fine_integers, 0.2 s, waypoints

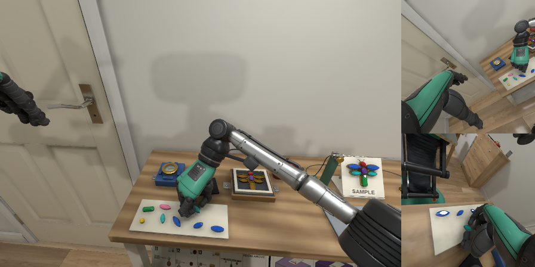R 490 45 6, 0 0 -100, -70 71 0, 8, tips 18 31 107, 18 63 108, 7 43 74, -10 40 66, -22 39 59. L 380 300 297, 0 0 -100, -100 0 0, 96, tips 15 12 123, 21 -106 124, 4 -106 125, -13 -107 122, -28 -104 102. Base. Camera 182 7 435, 85 7 -52, 7 -100 -1
49032,4476,566,-11879,29076,-70,779,1780,3063,10665,1759,6344,10822,654,4340,7376,-972,4003,6597,-2162,3917,5936,38040,30031,29655,22212,-22201,-3,9600,1511,1201,12308,2107,-10568,12423,401,-10621,12530,-1251,-10690,12154,-2811,-10439,10221,0,0,0

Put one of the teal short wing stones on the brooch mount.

49054,4485,428,-11874,29069,-73,139,1780,3563,10665,1859,5744,10822,652,4346,7392,-973,4003,6514,-2128,3856,5853,38020,30013,29662,22212,-22198,7,9600,1511,1199,12309,2107,-10566,12423,401,-10620,12530,-1251,-10689,12154,-2811,-10439,10221,0,-7,0
